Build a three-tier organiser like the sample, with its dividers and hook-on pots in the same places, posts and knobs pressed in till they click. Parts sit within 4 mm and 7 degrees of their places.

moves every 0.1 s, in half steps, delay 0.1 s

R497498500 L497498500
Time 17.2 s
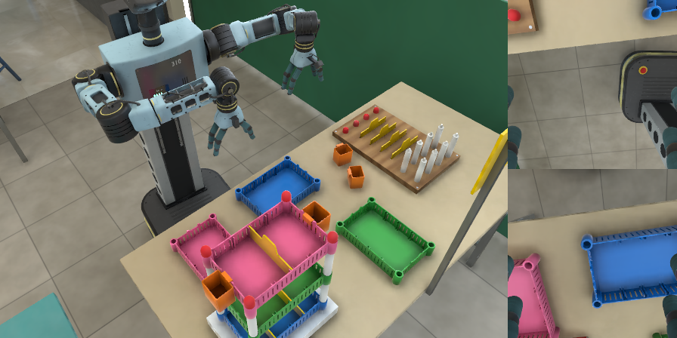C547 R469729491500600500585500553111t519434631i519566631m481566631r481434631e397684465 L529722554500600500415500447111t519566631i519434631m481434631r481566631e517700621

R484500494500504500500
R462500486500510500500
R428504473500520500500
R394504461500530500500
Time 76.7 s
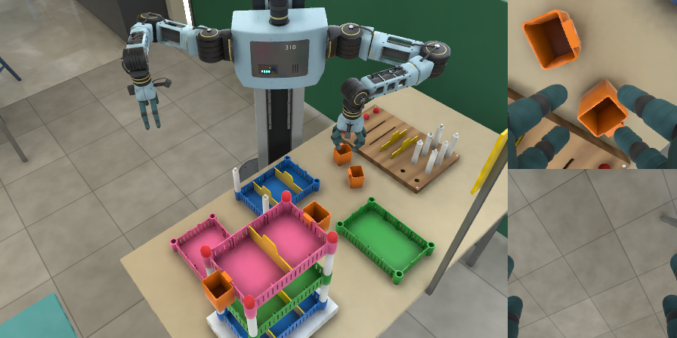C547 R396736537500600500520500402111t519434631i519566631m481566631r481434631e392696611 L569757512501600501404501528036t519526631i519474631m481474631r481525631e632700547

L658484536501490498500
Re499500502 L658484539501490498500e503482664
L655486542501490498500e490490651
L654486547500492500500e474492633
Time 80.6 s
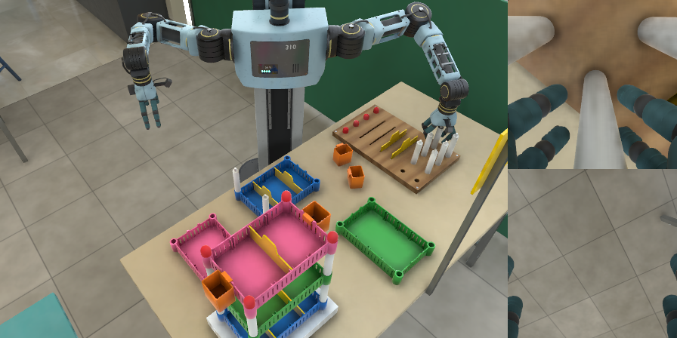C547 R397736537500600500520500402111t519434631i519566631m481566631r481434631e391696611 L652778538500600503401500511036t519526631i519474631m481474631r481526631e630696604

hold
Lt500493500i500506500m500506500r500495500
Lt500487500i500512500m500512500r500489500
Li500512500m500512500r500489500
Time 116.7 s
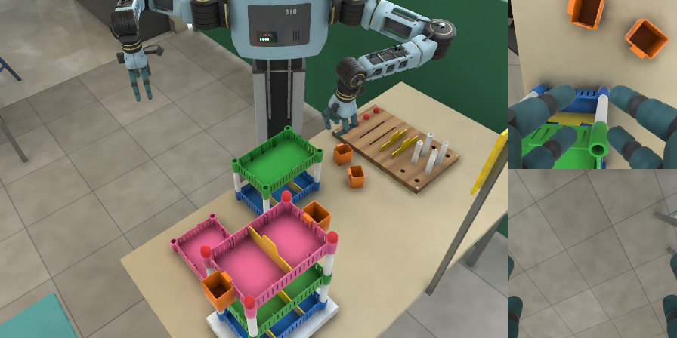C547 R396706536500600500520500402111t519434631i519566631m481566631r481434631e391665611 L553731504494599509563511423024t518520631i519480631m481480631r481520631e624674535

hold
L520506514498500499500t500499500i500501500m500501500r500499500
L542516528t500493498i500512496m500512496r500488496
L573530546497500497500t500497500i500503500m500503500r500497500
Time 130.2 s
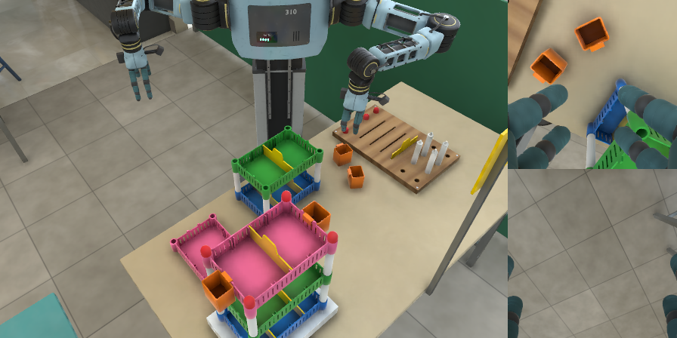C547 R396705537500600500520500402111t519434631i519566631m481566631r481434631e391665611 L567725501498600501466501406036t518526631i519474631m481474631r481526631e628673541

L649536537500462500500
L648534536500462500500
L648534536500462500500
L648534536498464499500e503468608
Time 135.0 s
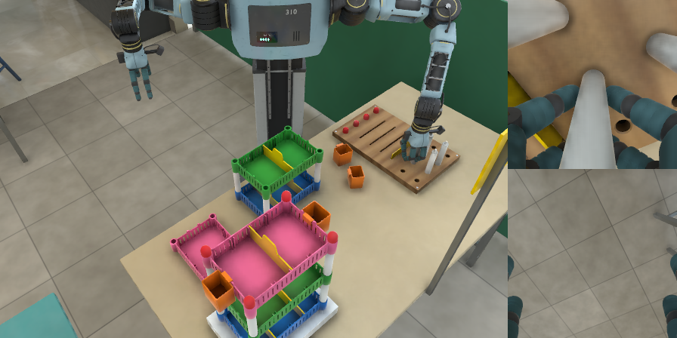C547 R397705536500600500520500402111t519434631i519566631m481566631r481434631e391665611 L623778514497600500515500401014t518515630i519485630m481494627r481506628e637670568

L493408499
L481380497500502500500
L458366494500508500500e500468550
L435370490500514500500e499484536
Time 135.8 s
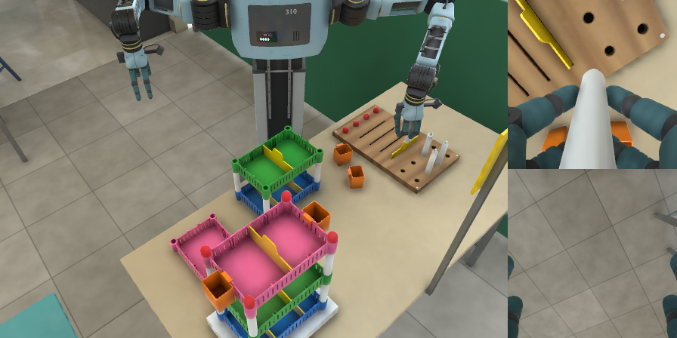C547 R396705537500600500520500402111t519434631i519566631m481566631r481434631e391665611 L608744511498600499506500400014t518515630i519485630m481494627r481506628e637664578

L350466476502528501500
L349468474500528503500
L349470474500528503500
L350470476499530502500e450532364
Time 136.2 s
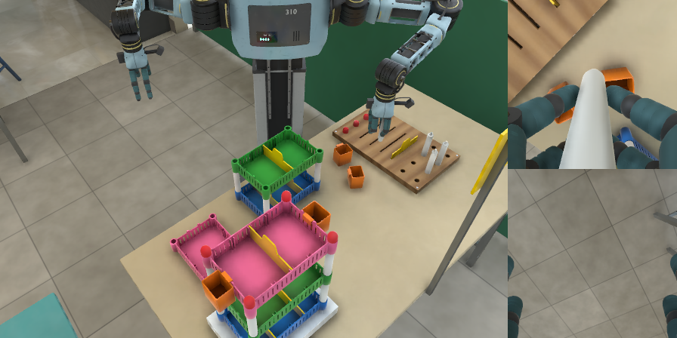C547 R396705536500600500520500402111t519434631i519566631m481566631r481434631e391665611 L582737507498600501489500401014t518515630i519485630m481494627r481506628e636669561

L350470476499530502500
L350470476499530502500
L350470476502528501500
L350470476502528501500
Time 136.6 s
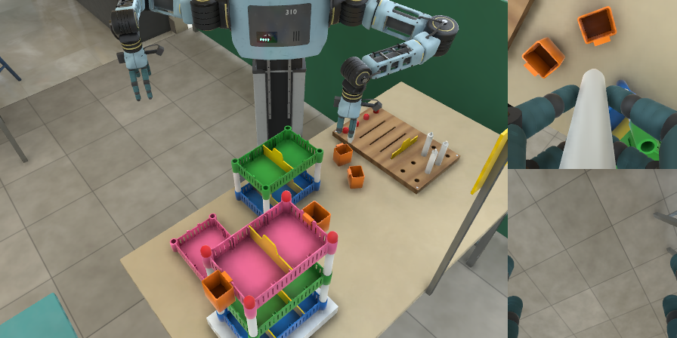C547 R396705536500600500520500402111t519434631i519566631m481566631r481434631e391665611 L556732502498600501471500404014t518515630i519485630m481494627r481506628e625675537

L351470479499528502500
L351470479499528502500e374496407
L352470477499528502500
L350470476500528503500
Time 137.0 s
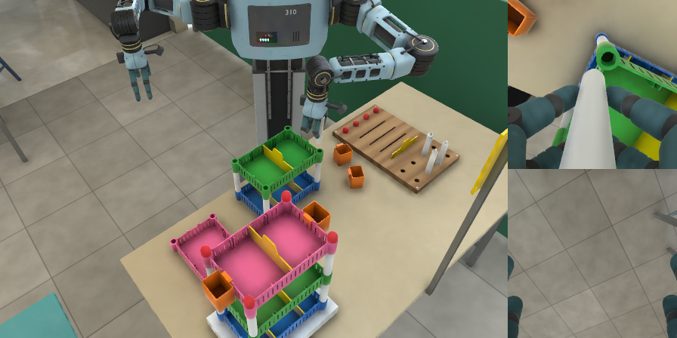C547 R396705536500600500520500402111t519434631i519566631m481566631r481434631e391665611 L530727498499600502456501410014t518515630i519485630m481494627r481506628e605677517

L350470476500528503500
L353470476497530503500
L353470476497530503500
L353470476497528503500
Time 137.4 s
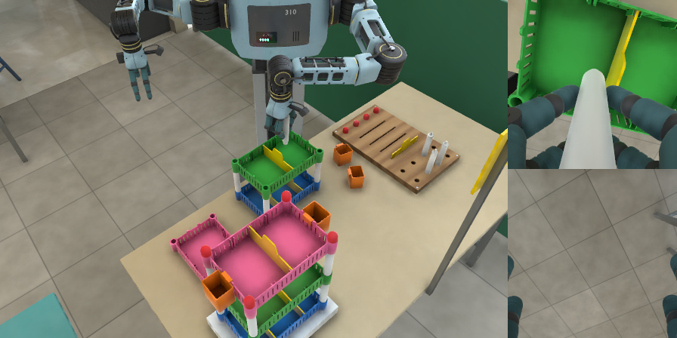C547 R396705536500600500520500402111t519434631i519566631m481566631r481434631e391665611 L504722493499600503441502419014t518515630i519485630m481494627r481506628e579674507

L353474476497528503500
L360484476497526503500
L388514481497522503500
L422546487497516503500
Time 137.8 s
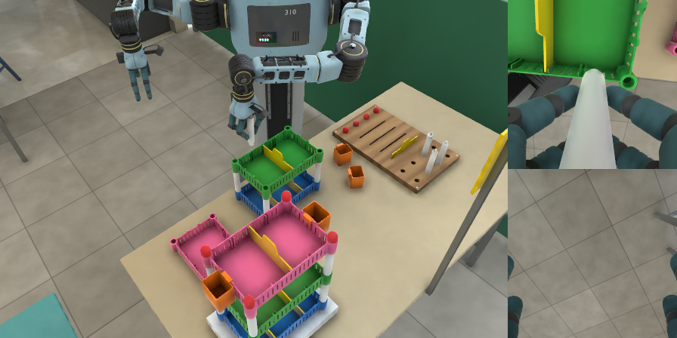C547 R396705536500600500520500402111t519434631i519566631m481566631r481434631e391665611 L478718489499600503428502431014t518515630i519485630m481494627r481506628e552670508

L460560492
L487554494497504503500e481518510
L500534497
hold
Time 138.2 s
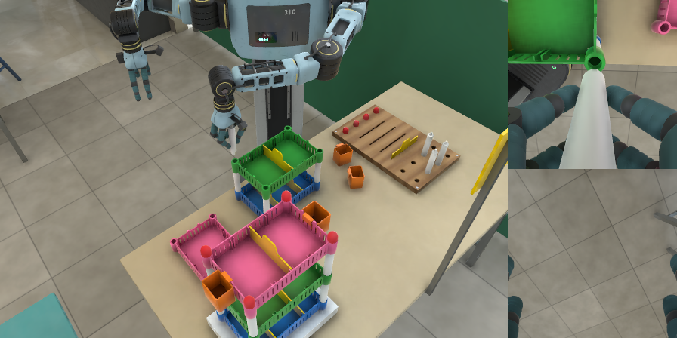C547 R396705536500600500520500402111t519434631i519566631m481566631r481434631e391665611 L467726487499600503423501436014t518515630i519485630m481494627r481506628e540673512

hold
hold
hold
hold
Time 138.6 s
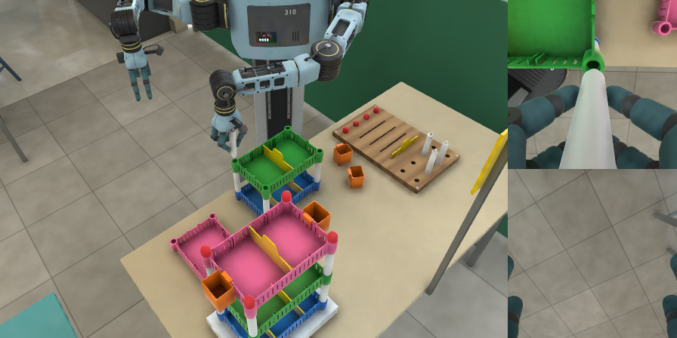C547 R396705536500600500520500402111t519434631i519566631m481566631r481434631e391665611 L467728487498600502423500436014t518515630i519485630m481494627r481506628e541673512

hold
L504498501
L506498502
hold
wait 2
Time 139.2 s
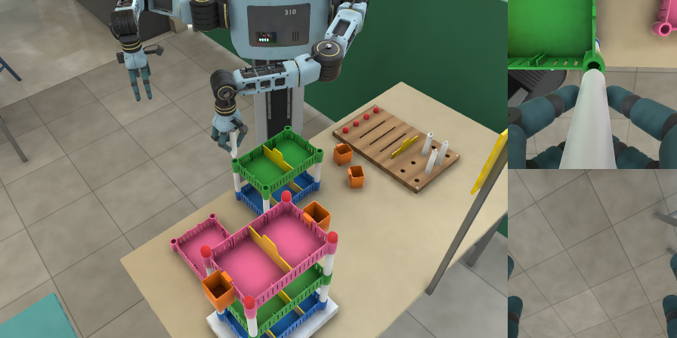C547 R396705536500600500520500402111t519434631i519566631m481566631r481434631e391665611 L468728487498600502423500436014t518515630i519485630m481494627r481506628e541673512

L502510501500500497500
L502520501501500496500
L500530503502500494500
L500530503501500496500
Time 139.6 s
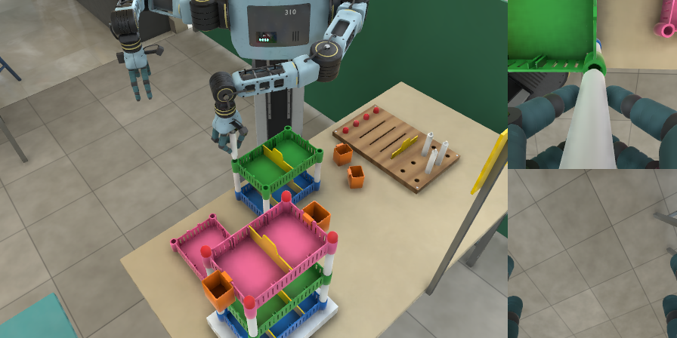C547 R396705536500600500520500402111t519434631i519566631m481566631r481434631e391665611 L468730487500600503423502436014t518515630i519485630m481494627r481506628e540674512

L500530503
L502530501
L503530503
L503528503
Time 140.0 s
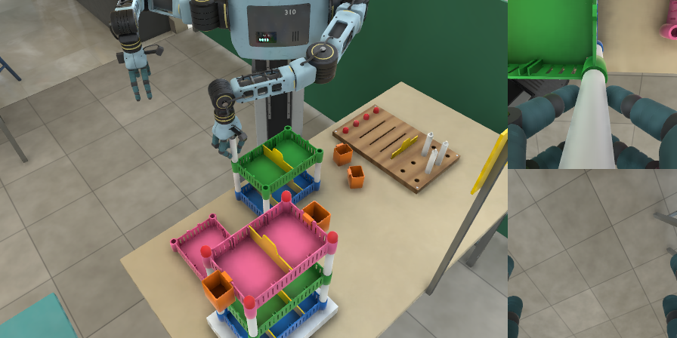C547 R396705536500600500520500402111t519434631i519566631m481566631r481434631e391665611 L467736487502600503423503436014t518515630i519485630m481494627r481506628e538676514

L503522503
hold
hold
hold
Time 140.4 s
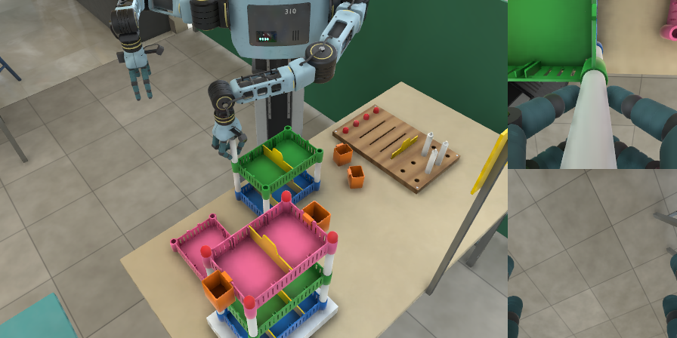C547 R396705537500600500520500402111t519434631i519566631m481566631r481434631e391665611 L467737487502600502423503436014t518515630i519485630m481494627r481506628e537677514

hold
hold
L504510501t500493498i500512496m500504498r500496498
L504504501t500497499i500504499m500501499r500498499
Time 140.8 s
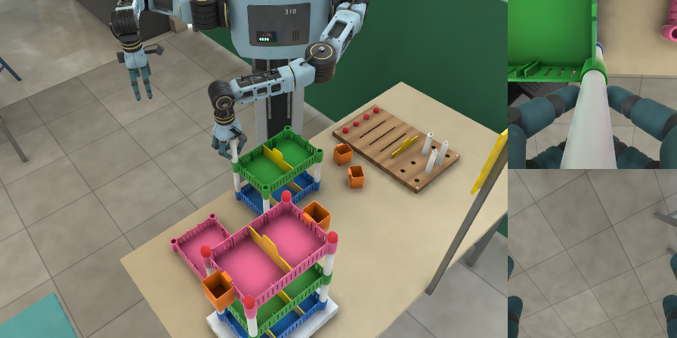C547 R396705537500600500520500402111t519434631i519566631m481566631r481434631e391665611 L467737487502600502423503436014t518515630i519485630m481494627r481506628e537677514

L504500501t500501500i500499500m500499500r500501500
L503496503t500503500i500497500m500497500r500503500
L503492503t500505500i500495500m500495500r500505500
L503486503t500510500i500490500m500486502r500514502
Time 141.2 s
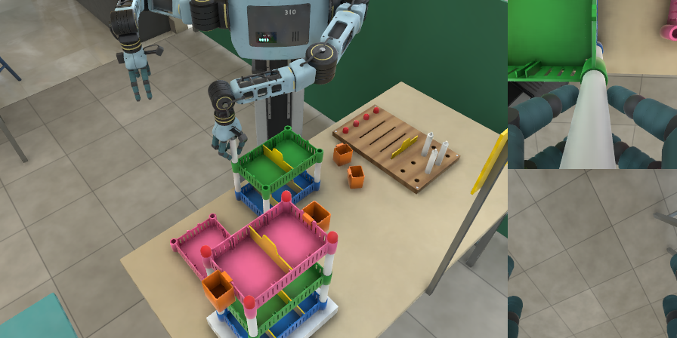C547 R396706536500600500520500402111t519434631i519566631m481566631r481434631e391666611 L467736487502600503423503436019t518518630i519483630m481492628r481508628e538677514

L503466503t500507501i500492501m500485503r500515503
L503442503m500488503r500512503
L503406503m500493502r500507502
L503376503m500496501r500504501e498436496
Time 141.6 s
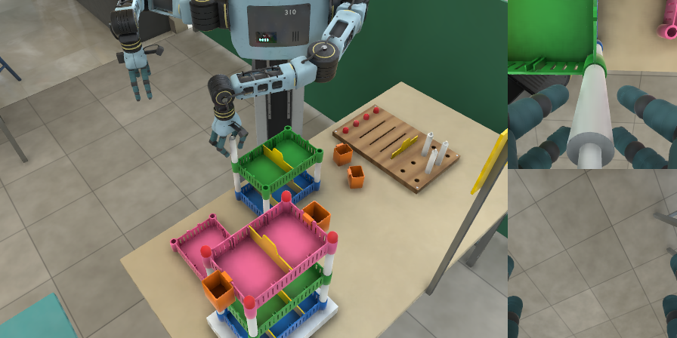C547 R396705536500600500520500402111t519434631i519566631m481566631r481434631e391665611 L468730487502600503423503436035t518526631i519475631m481477630r481523631e538675513

L509356502500498500500e500422497
L519350503500494500500e507420498
L547358506500484500500m500499500r500501500e536420488
L576378509500474500500e569436480
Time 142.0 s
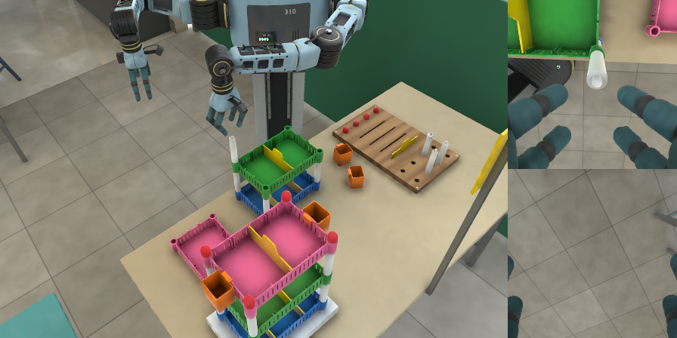C547 R396705536500600500520500402111t519434631i519566631m481566631r481434631e392665611 L469706487501600503424503434035t518526631i519474631m481475631r481525631e540663512

L612418510500462500500e611460471
L637462511502452501500e641474472
L653502511502448501500e657494481
L656528514503446500500e659508495
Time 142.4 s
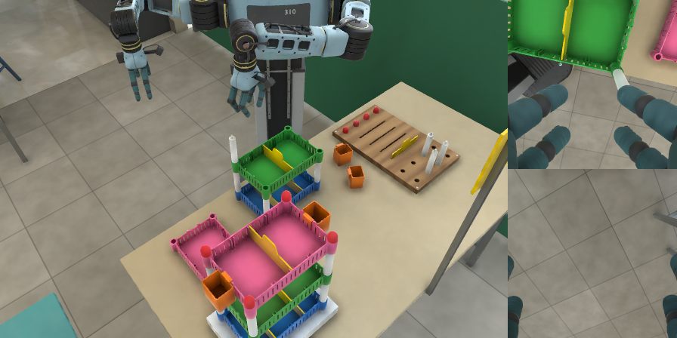C547 R396705536500600500520500402111t519434631i519566631m481566631r481434631e391665611 L488692488499600502441501419035t518526631i519474631m481474631r481526631e557654507

L655542515504446498500
L652548516504446498500
L653550514501446498500
L653550514501446498500e638530551
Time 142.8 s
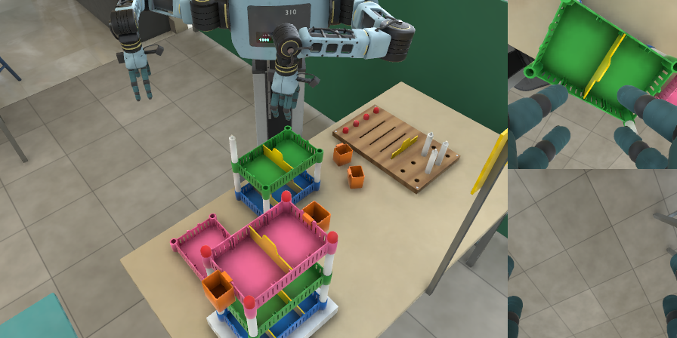C547 R396705536500600500520500402111t519434631i519566631m481566631r481434631e392666611 L514699490498600502470501405035t518526631i519474631m481474631r481526631e584657508

L653550514501446498500e635522567
L653550514501446498500
L652550513501446498500
L653550514501446498500
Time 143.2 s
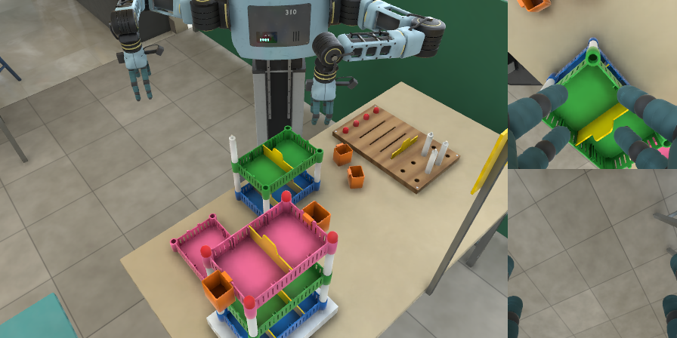C547 R396705536500600500520500402111t519434631i519566631m481566631r481434631e392665611 L540707492497600501501501400035t518526631i519474631m481474631r481526631e609662519

L652550516501446498500
L652550516501446498500
L650548514501446498500
L652550513500446497500
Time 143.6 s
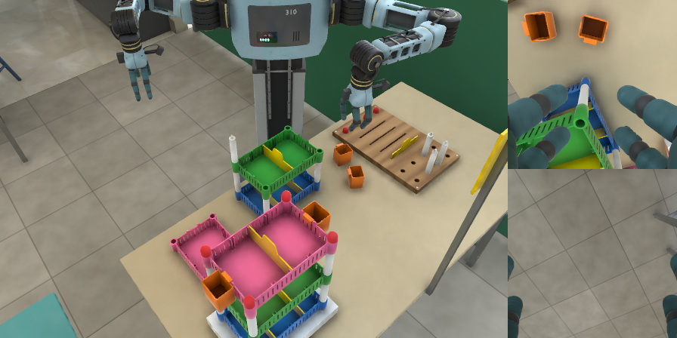C547 R396705536500600500520500402111t519434631i519566631m481566631r481434631e391666611 L562715493497600500529501404035t518526631i519474631m481474631r481526631e626666537

L652548513500446497500
L653548514500446497500
L652548516498446499500
L650548514498446499500
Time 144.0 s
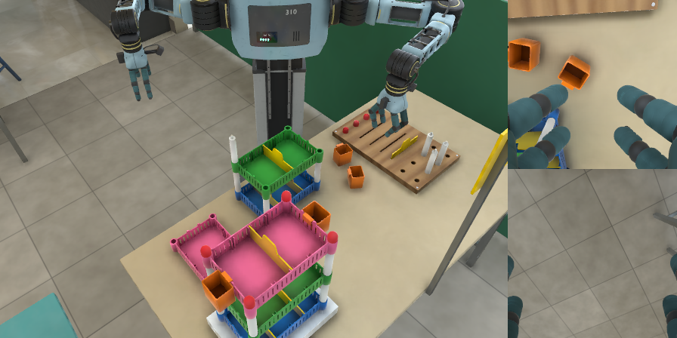C547 R396705536500600500520500402111t519434631i519566631m481566631r481434631e391665611 L591724495497600499561501421035t518526631i519474631m481474631r481526631e635667557

L650548514498448499500
L649550513500448497500
L646554513500448497500
L636560513500452497500
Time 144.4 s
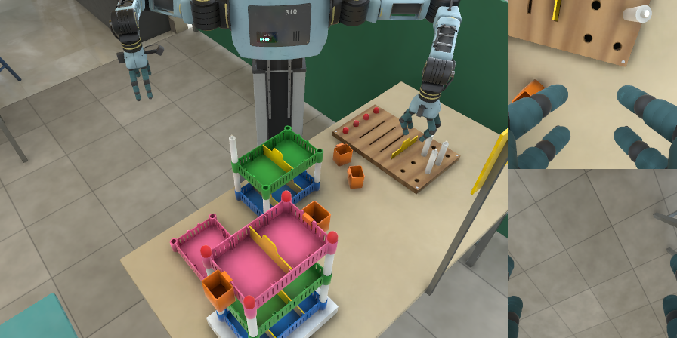C547 R397705537500600500520500402111t519434631i519566631m481566631r481434631e391665611 L617733497497600498583501444035t518526631i519474631m481474631r481526631e637666571

L606572511500462497500
L572582508500474497500
L536576504
L514560502
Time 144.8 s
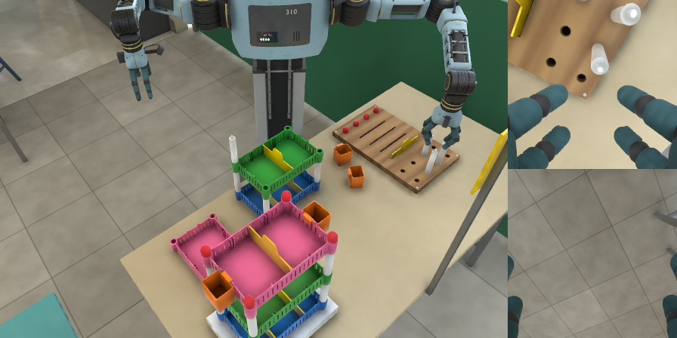C547 R397705537500600500520500402111t519434631i519566631m481566631r481434631e391665611 L635745499498600498593501463035t518526631i519474631m481474631r481526631e637666573

L503536503498498499500
hold
L499504502
hold
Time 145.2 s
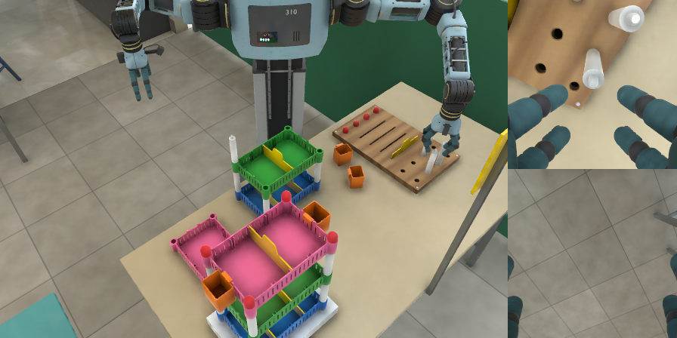C547 R397705536500600500520500402111t519434631i519566631m481566631r481434631e391665611 L636751499499600498593500464035t518526631i519474631m481474631r481526631e637667571

hold
hold
hold
L496500502
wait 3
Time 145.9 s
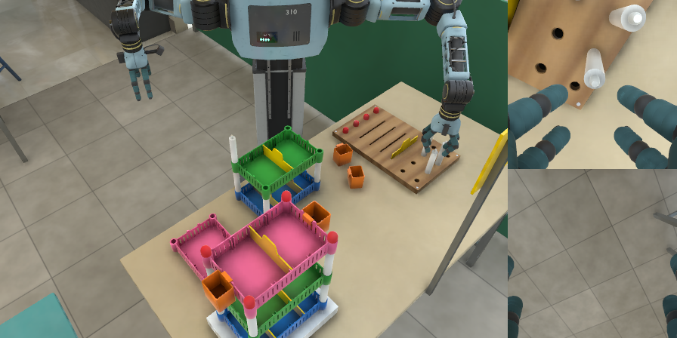C547 R397705536500600500520500402111t519434631i519566631m481566631r481434631e391665611 L635752499499600497593500464035t518526631i519474631m481474631r481526631e637667571

L499522502
L498548499
L498576499
L500590500
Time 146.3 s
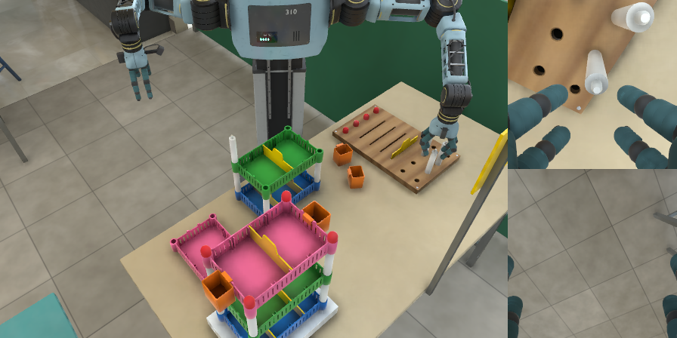C547 R396705537500600500520500402111t519434631i519566631m481566631r481434631e391665611 L635757499499600498593500464035t518526631i519474631m481474631r481526631e637668569

L500594503
L500588503
L500570503
L499552502e494514474
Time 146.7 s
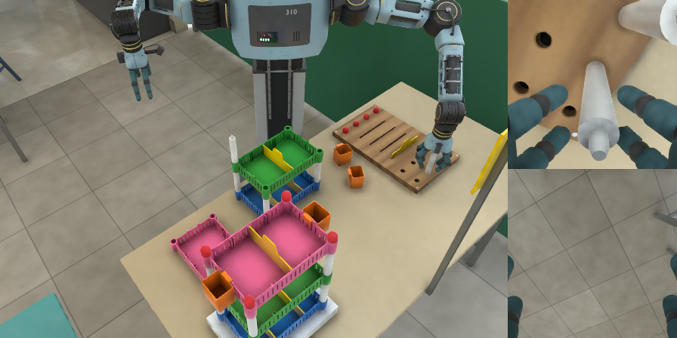C547 R397705536500600500520500402111t519434631i519566631m481566631r481434631e391665611 L635771498499600498593500464035t518526631i519474631m481474631r481526631e636672563

L499528502
hold
hold
hold
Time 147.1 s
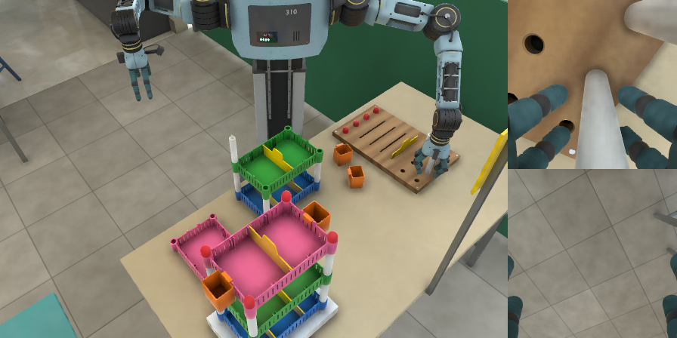C547 R397705536500600500520500402111t519434631i519566631m481566631r481434631e391665611 L635778499499600498593500464035t518526631i519474631m481474631r481526631e635674559

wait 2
Lt500488500i500512500m500512500r500488500
hold
Lt500496500i500503500m500503500r500497500
Lt500496499i500508498m500507498r500492498
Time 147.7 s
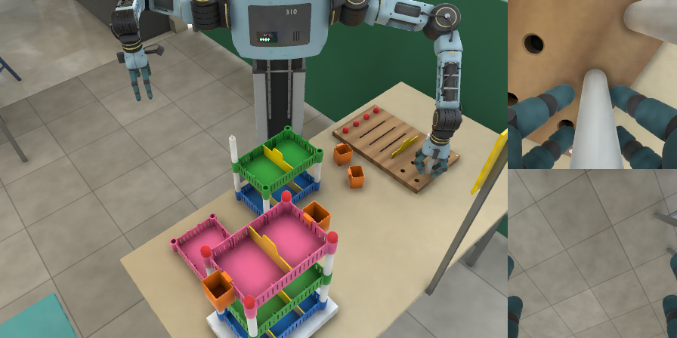C547 R397705536500600500520500402111t519434631i519566631m481566631r481434631e391665611 L635778499499600497593500464019t518517631i519482631m481482631r481518631e635674559

Lt500492497i500513495m500512495r500488495
Lt500488495i500518493m500517493r500482493
Lm500513495r500487495
Lr500493497
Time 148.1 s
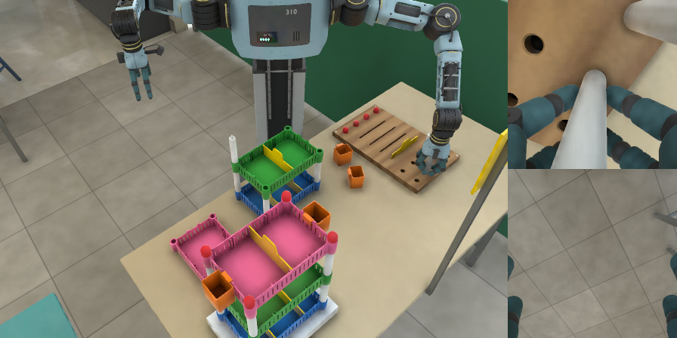C547 R397705536500600500520500402111t519434631i519566631m481566631r481434631e391665611 L635778499499600497593500464015t518515631i519484631m481493627r481507628e635674559

hold
Li500517493
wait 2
L500474500
L497446500500502500500
L480410496500508500500
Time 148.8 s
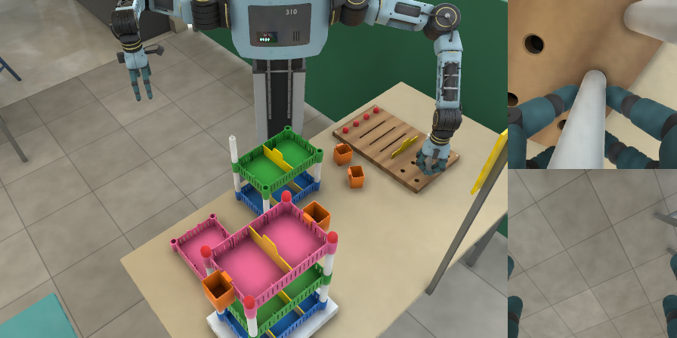C547 R397705536500600500520500402111t519434631i519566631m481566631r481434631e391665611 L635777498499600497593500464014t518515630i519484631m481494627r481506627e635674560

L454394490500516500500
L416402479500530500500
L384426467500542500500
L360448461502550501500
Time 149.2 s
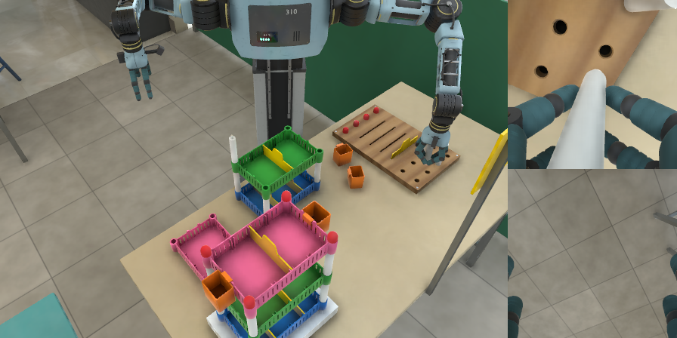C547 R397705537500600500520500402111t519434631i519566631m481566631r481434631e391665611 L628761497499600497590499457014t518515630i519484631m481494627r481506627e637670565

L353458457502554501500
L350462457502554501500
L352462459500554503500e473508414
L350462460499554502500e464506407
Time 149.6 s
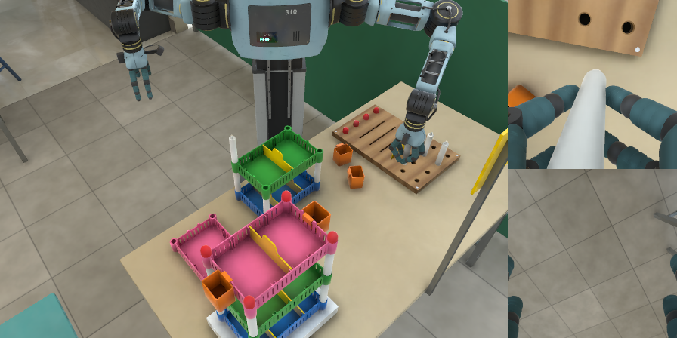C547 R397705536500600500520500402111t519434631i519566631m481566631r481434631e391665611 L604753489498600498573500431014t518515630i519484631m481494627r481506627e635672556

L353462460500554500500
L352462461500554500500
L353464460500554503500
L352462459500554503500
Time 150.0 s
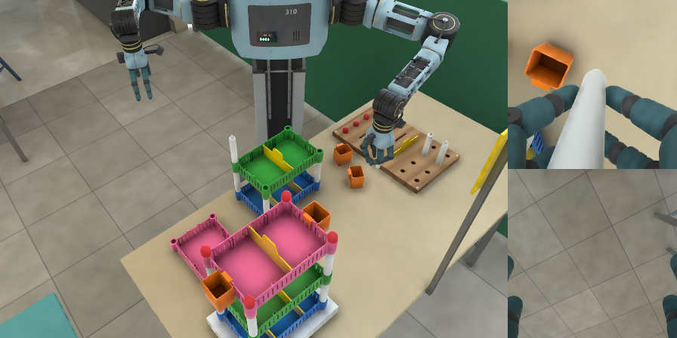C547 R396705536500600500520500402111t519434631i519566631m481566631r481434631e391665611 L578746482498600499547500412014t518515630i519484631m481494627r481506627e627673539

L350462460500554503500
L352462461499552502500
L352462461499552502500e393490415
L353462460499552502500
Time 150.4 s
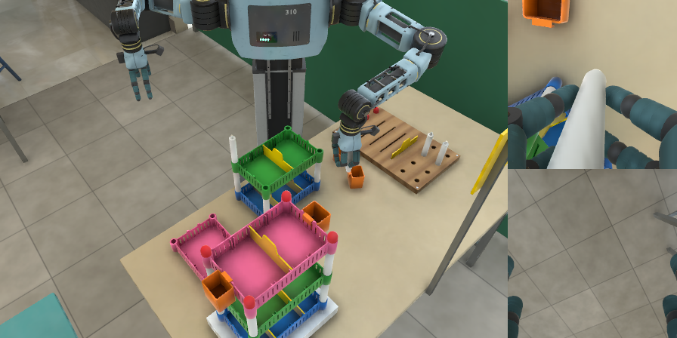C547 R396705536500600500520500402111t519434631i519566631m481566631r481434631e391665611 L552740475497600501516501401014t518515630i519484631m481494627r481506627e612674522

L353462460499554502500
L353464460499554502500
L355464461499554502500
L355462461499552502500
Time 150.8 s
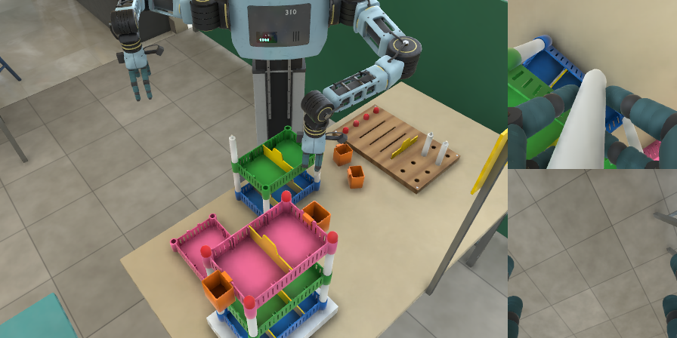C547 R396705536500600500520500402111t519434631i519566631m481566631r481434631e391665611 L526734467498600502484502401014t518515630i519484631m481494627r481506627e591672510

L358462461499552502500
L372468465499546502500
L392474469499540502500
L429492479497528500500
